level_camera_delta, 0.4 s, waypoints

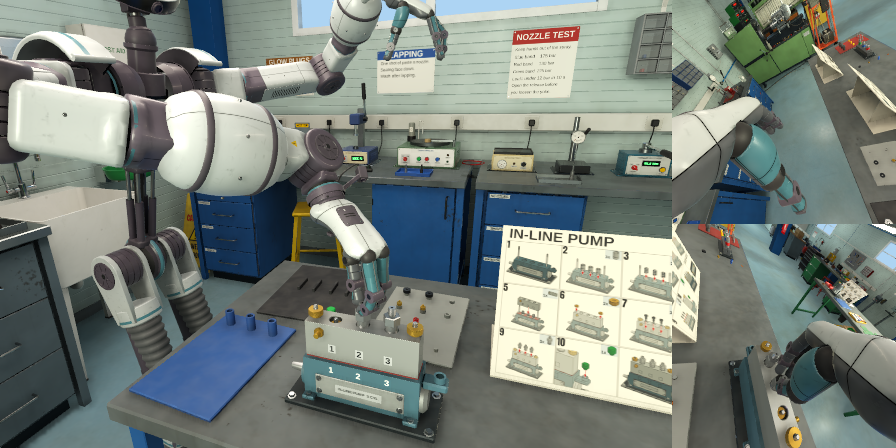R 36 332 598, 2 100 0, 49 -1 -87, 9, tips 21 44 153, 33 73 155, 10 75 155. L 218 -90 1193, -1 100 0, -99 -1 10, 119, tips 21 14 152, 30 -130 154, 6 -130 154. Base. Camera 540, -1 32 95, 100 3 0

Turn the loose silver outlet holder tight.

R498506499501585502501t501501500i500500500m499504503 L501499498 B500500500
